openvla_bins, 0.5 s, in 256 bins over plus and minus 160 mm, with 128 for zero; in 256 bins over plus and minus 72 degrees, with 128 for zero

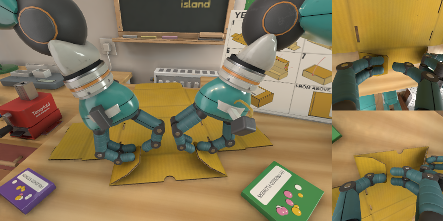R 53 77 317, -36 81 47, -93 -27 -25, 7, tips 0 -12 125, 12 13 127, -12 13 127. L -49 82 310, 35 78 52, 93 -33 -14, 15, tips 0 18 127, 12 -15 129, -12 -14 129. Base. Head 0 32. Camera 267, 0 -85 -53

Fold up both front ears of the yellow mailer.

133 128 129 128 129 126 69 128 112 132 128 140 129 128 140 129 123 128 128 128 127 130 25 128 127 128 128 128 128 128 128 128 128 128 128 128 128
